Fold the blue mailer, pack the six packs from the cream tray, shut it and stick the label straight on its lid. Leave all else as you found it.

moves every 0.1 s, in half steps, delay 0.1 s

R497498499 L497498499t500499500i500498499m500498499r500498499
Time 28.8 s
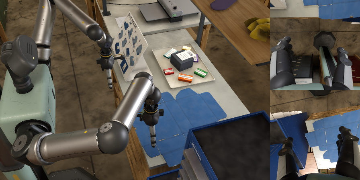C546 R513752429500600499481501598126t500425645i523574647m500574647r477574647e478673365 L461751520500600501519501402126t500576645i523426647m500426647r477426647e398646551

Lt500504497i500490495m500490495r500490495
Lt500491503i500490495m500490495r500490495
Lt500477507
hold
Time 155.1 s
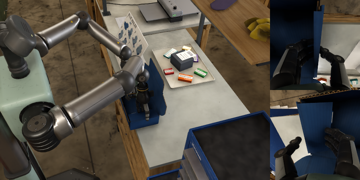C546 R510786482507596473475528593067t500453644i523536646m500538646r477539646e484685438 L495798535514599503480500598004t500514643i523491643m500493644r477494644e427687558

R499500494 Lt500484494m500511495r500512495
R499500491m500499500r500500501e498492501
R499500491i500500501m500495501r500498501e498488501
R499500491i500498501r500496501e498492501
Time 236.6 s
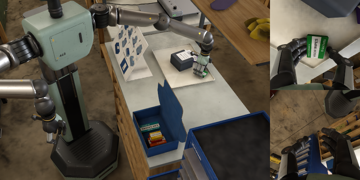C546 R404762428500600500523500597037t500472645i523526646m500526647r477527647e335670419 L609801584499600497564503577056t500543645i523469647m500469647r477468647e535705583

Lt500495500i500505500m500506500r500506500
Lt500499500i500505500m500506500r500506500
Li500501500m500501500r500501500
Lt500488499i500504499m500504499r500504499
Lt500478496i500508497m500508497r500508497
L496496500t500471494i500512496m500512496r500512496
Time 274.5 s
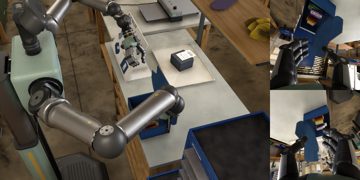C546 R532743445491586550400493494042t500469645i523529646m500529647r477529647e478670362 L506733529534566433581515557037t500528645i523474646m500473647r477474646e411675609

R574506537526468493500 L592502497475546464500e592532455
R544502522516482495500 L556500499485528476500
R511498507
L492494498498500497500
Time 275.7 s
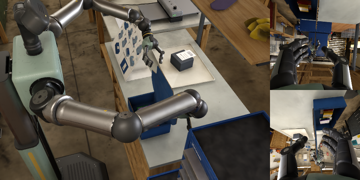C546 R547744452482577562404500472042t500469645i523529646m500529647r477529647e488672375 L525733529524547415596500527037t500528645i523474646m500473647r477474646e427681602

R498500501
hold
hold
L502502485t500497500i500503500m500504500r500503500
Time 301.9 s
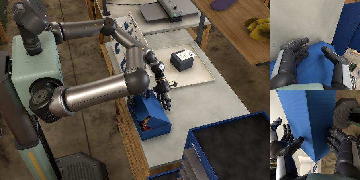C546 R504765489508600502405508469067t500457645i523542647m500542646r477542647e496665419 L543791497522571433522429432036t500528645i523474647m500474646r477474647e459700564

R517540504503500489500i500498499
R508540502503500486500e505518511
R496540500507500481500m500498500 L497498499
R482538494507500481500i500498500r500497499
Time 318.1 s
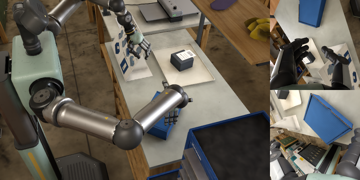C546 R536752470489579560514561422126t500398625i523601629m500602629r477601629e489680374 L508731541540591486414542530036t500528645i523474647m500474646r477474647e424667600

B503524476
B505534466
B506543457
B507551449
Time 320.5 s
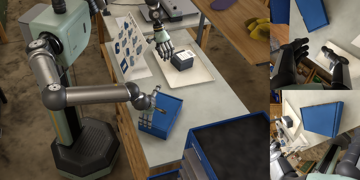C546 R519752465528579555464561430126t500398625i523601629m500602629r477601629e423680417 L539731539524591465450542575036t500528645i523474647m500474646r477474647e508667636

hold
hold
Rt500502502i500497502m500497502r500497502 L523512545495500496500
Rt500504505i500494504m500494504r500494504 L549524592490498492500
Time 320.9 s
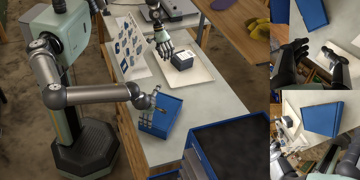C546 R519752465528579555464561430126t500398625i523601629m500602629r477601629e423680417 L539731539524591465450542575036t500528645i523474647m500474646r477474647e508667636

Rt500504504 L561530615489498493500
Rt500505504i500494503m500494503r500494503 L561530615489498493500e452542593
Rt500506506i500495503m500495503r500495503 L560530609488498491500
Rt500505504i500495503m500495503r500495503 L557528604488498491500
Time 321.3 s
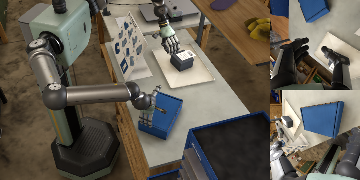C546 R519752465528579555464561429126t500402629i523595633m500595633r477595633e423680417 L551737560528586459451550571036t500528645i523474647m500474646r477474647e499677657

Rt500505504i500495503m500495503r500495503 L557530604488498491500
Rt500507505i500496503m500496503r500496503 L559528604489498490500
Ri500495504m500495504r500495504 L558528605490498492500
Rt500505504i500495504m500495504r500495504 L559530607489498493500
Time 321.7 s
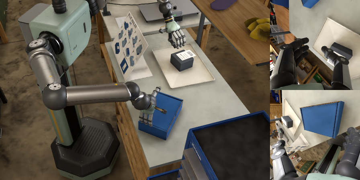C546 R519752465528579555464561430126t500407634i523589637m500590636r477589637e423680417 L564744583534580451454559566036t500528645i523474647m500474646r477474647e487685671

Rt500505504i500494504m500494504r500494504 L555534605488498491500
Rt500505504i500494504m500494504r500494504 L552536600489498490500
Rt500506504i500494504m500494504r500494504 L545542592489498490500
Rt500508504i500495503m500495503r500495503 L536546579490498492500
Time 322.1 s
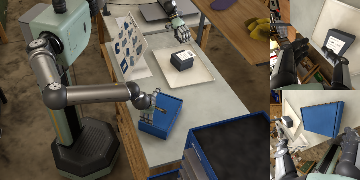C546 R519752465528579554464561429126t500413638i523584641m500584641r477583641e423680417 L576752606539574445457567560036t500528645i523474647m500474646r477474647e479690677

Rt500508504i500494503m500494503r500494503 L527552568490500492500
Rt500505503i500494503m500494503r500494503 L522556562490500492500
Ri500495503m500495503r500495503 L519560558490500492500e510512494
Rt500502502i500496502m500496502r500496502 L518562557490500492500e516516488
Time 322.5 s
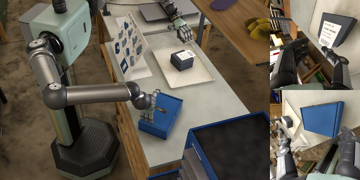C546 R519752465528579554464561429126t500420642i523577645m500577645r477577645e423680417 L583763621543567440461574555036t500528645i523474647m500474646r477474647e478693678

Rt500503502i500496501m500496501r500495501 L517562555489500490500e518522484
Rt500505502i500495500m500495500r500495500 L514560553490500492500
Rt500506501i500495500m500495500r500496500 L507534534
Rt500505501i500496500m500495500r500496500 L499510510
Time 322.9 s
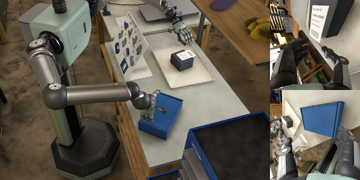C546 R519752465528579554464561429126t500423644i523571647m500571647r477570647e423680417 L588777634546560435466580549036t500528645i523474647m500474646r477474647e482698676

Rt500503500i500495500m500495500r500496500 L496498498499498498500
Rt500504500i500496500m500495500r500496500
Rt500504500i500496500m500496500r500496500
Rt500504500i500496500m500496500r500496500
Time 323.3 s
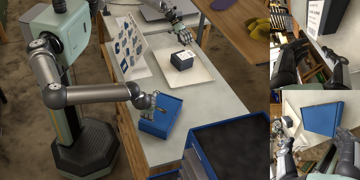C546 R519752465528579554464561429118t500429645i523565647m500565647r477565647e423680417 L588779635547559434466581548036t500528645i523474647m500474646r477474647e482699675

Rt500504500i500496500m500496500r500496500
R499500498t500504500i500496500m500496500r500497500 L499496498
R499500498t500504500i500496500m500496500r500497500 L501496497
Rt500504500i500496500m500496500r500497500
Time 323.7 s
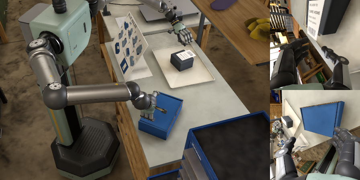C546 R519753465528579554464561429109t500434646i523560647m500560647r477561647e423680417 L588779635547559434466581548036t500528645i523474647m500474646r477474647e482699675

Rt500504500i500496500m500495500r500496500
R497498499t500504500i500496500m500495500
Rt500504500i500496500m500495500r500496500
Rt500504499i500496500m500495500r500496500
Rt500504499i500496500m500495500
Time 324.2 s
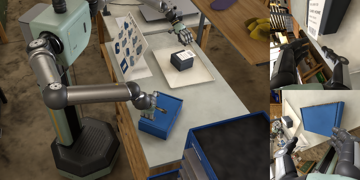C546 R519753465528579554464561429094t500441646i523553647m500552647r477555647e423680417 L588779635547559434466581548036t500528645i523474647m500474646r477474647e482699675

Rt500504499i500496500m500495500r500496500
Rt500504500i500495500m500495500r500496500
Rt500504500i500495500m500495500r500496500
Rt500505500i500495500m500495500r500496500
Rt500505500i500495500m500495500r500496500
Rt500505500i500495500m500495500r500496500
Rt500505500i500495500m500495500r500496500
Rt500505500i500495500m500495500r500496500
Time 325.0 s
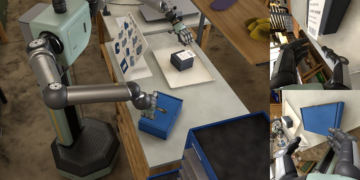C546 R519753465528579554464561429073t500450645i523543647m500541647r477546647e423680417 L588779635547559434466581548036t500528645i523474647m500474646r477474647e482699675

Rt500505500i500495500m500495500r500496500
Rt500504500i500495500m500495500r500495500
Rt500504500i500495500m500495500r500495500
Rt500505500i500495500m500495500r500495500
Rt500505500i500495500m500495500r500495500
Rt500505500i500495500m500495500r500495500
Rt500505500i500495500m500495500r500495500
Rt500505500i500495500m500495500r500495500
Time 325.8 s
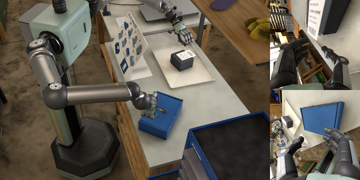C546 R519753465528579554464561429052t500460645i523532647m500529647r477535647e423680417 L588779635547559434466581548036t500528645i523474647m500474646r477474647e482699675

Rt500505500i500495500m500495500r500495500
Rt500505500i500494500m500495500r500494500
Rt500505500i500495500m500495500r500494500
Rt500505500i500495500m500495500r500494500
Rt500505500i500495500m500495500r500494500
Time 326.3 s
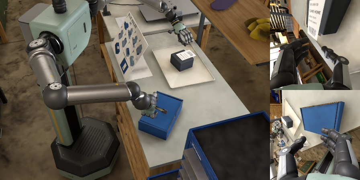C546 R519753465528579554464561429040t500466645i523525647m500523647r477528647e423680417 L588779635547559434466581548036t500528645i523474647m500474646r477474647e482699675

Rt500505500i500495500m500495500r500494500
Rt500505500i500495500m500495500r500494500 L496500498t500499500i500502500r500502500
Rt500505500i500494500m500495500r500494500 L499514491496506498500t500495500i500505500m500504500r500505500
Rt500505500i500494500m500495500r500494500 L499528484492512495500
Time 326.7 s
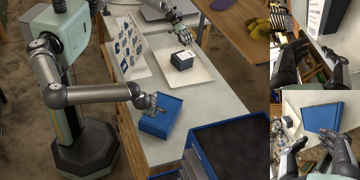C546 R519753465528579554464561429029t500471645i523519647m500517647r477521647e423680417 L588779635547558434467581548035t500527645i523475647m500475646r477475647e482699675

Rt500505500i500494500m500495500r500494500 L501532478492512495500t500499500i500501500m500500501r500501500
Rt500505500i500494500m500495500r500494500 L501526476492510495500t500492498i500505499m500503500r500504499
Rt500505500i500494500m500495500r500494500 L503512475t500499500i500501500m500502500r500501500
Rt500505500i500494500m500495500r500494500 L503502475t500495499i500503499m500503499r500503499
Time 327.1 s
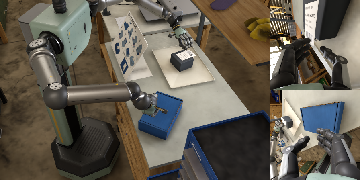C546 R520753465528579554464561429018t500476645i523512647m500512647r477515647e423680417 L589786630543553427473585546027t500522644i523480647m500478647r477479646e487705670

Rt500505500i500494500m500494500r500494500 L505498474t500502501i500499500m500501500r500499500
Rt500505500i500494500m500494500r500494500 L508498474
Rt500505500r500494500 L508496474t500502501
Rt500505500 L508496474
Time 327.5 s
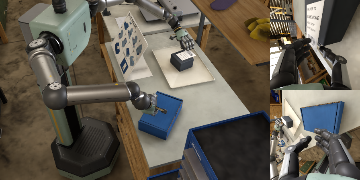C546 R519753465528579554464561429006t500481645i523506647m500505647r477508647e423680417 L591786625543553427473585545026t500522645i523480646m500479646r477479646e489706668

Rt500505500 L504498483
Rt500505500
Rt500505500
Rt500505500
Rt500506500
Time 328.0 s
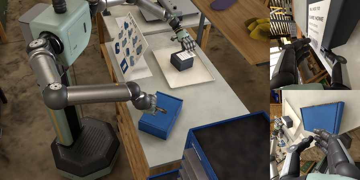C546 R519753465528579554464561429000t500488645i523504647m500504647r477505647e423680417 L593786622543553427473585545026t500523645i523480646m500479646r477479646e490707667

Rt500506500
Rt500504498i500498499m500498499r500498499 L496496498t500497500i500503500m500503500r500502500
Rt500503498i500499499 L495496496t500495500i500504500m500505500r500504500
Lt500495500i500504500
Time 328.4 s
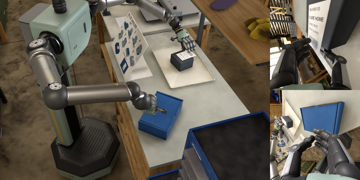C546 R519753465528579554464561429000t500491645i523503647m500506648r477504647e423680417 L592786622543553427473585545024t500522645i523481646m500480646r477479646e490707667

Rt500503498 Lt500495500i500504500m500505500r500504500
Lt500495500i500504500m500505500r500504500
Lt500495500i500504500m500505500r500504500
Lt500495500i500504500m500505500r500504500
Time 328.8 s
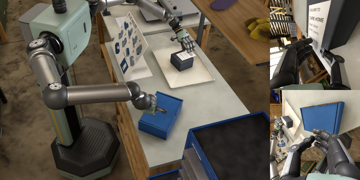C546 R519753465528579554464561429000t500491645i523503646m500506647r477503646e423680417 L592786622543553427473585545012t500516645i523485646m500486647r477484646e490706667

Lt500495500i500505500m500505500r500504500
Lt500495500m500505500r500504500
Lt500495500i500505500m500505500r500504500
Lt500495500i500505500m500505500r500504500
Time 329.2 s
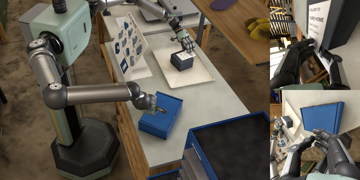C546 R519753465528579554464561429000t500491645i523503646m500506647r477503646e423680417 L592786622543553427473585545002t500511645i523490646m500492647r477489646e490706667

Lt500495500i500505500r500504500
Lm500501499r500504500
Lt500499499i500500499r500504500
L498494497t500496498i500502499m500504499r500500499
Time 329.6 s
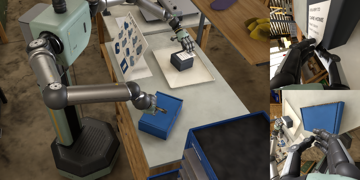C546 R519753465528579554464561429000t500491645i523503646m500506647r477503646e423680417 L592786622543553427473585545000t500508646i523493647m500492647r477493646e490706667

L498490497t500493497i500504498m500506498r500500499
L498484497t500490496i500506498m500508498r500501499
L498480497i500504498m500507497
L500478496i500503499m500508497
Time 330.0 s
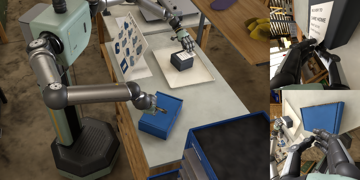C546 R519753465528579554464561429000t500491645i523503646m500506647r477503646e423680417 L592784622543553427473585545000t500507645i523495646m500493647r477494645e490706667

L499480494
L500476493
L499476494t500495497i500501500m500507497r500499500
L497472495
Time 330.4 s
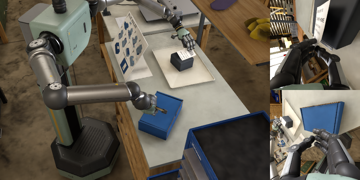C546 R519753465528579554464561429000t500491645i523503646m500506647r477503646e423680417 L593780620543553427473585545000t500506645i523496646m500493648r477495645e489703669

L497468495
L496466493
L496464493
L495470496
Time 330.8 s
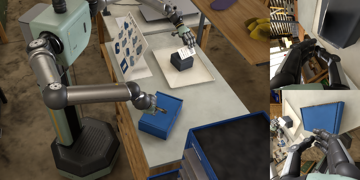C546 R519753465528579554464561429000t500491645i523503646m500506647r477503646e423680417 L592773619543553427473585545000t500507645i523496646m500493647r477494645e488700670

L496484498
hold
hold
hold
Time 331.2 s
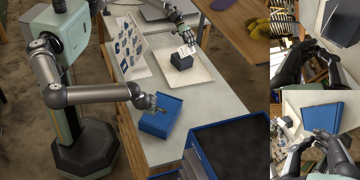C546 R519753465528579554464561429000t500491645i523503646m500506647r477503646e423680417 L592771619543553427473585545000t500507645i523496646m500493647r477494645e487699671

R499508503502500499500 L493476497
R500520504503500498500t500499500i500505500m500502499r500505500 L490454495
R500524507505500497500t500494500i500510500m500508499r500510500 L488446488
R500524507505500497500t500492500i500512500m500509499r500512500 L485456476500502500500
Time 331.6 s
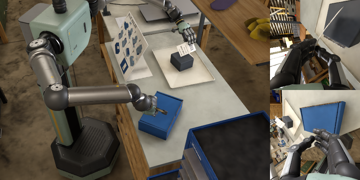C546 R520755466528578556465563430000t500491645i523505646m500507647r477505646e424682417 L591765618543553427473585545000t500507645i523496646m500493647r477494645e485697673

R501524506505500497500i500509501m500508500 L480468452502510503500e507484493
R503524505505500497500 L474482427505516504500t500494498i500499500m500507497e521486485
R503524505505500497500 L470492408505520504500e528488476
R501524506505500497500 L464500403504520507500
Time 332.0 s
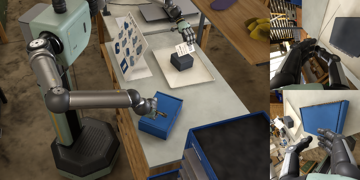C546 R521761468530575559466566433014t500484645i523515647m500515647r477515646e424686417 L587760606536555425475583549000t500507645i523495646m500493647r477494645e485694673

R502522508505500497500 L462498399503520505500t500495498i500502499
R500524507505500497500 L462498399503520505500t500497499i500501500m500506498r500499501
R500522507505500497500 L464498400504520507500
R501524506505500497500 L464498400504520507500t500496498m500507497
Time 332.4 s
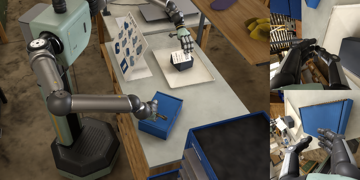C546 R522766470531572562467569435015t500483645i523515647m500515647r477515646e425690417 L580760585522559422479581555000t500507645i523495646m500493647r477494646e491693668

R502524508505500497500 L463500398505520504500t500497499m500506498e541488449
R501522506505500497500 L464502400505520504500
R500512504 L464498400503520505500
L463500401504520507500m500506497
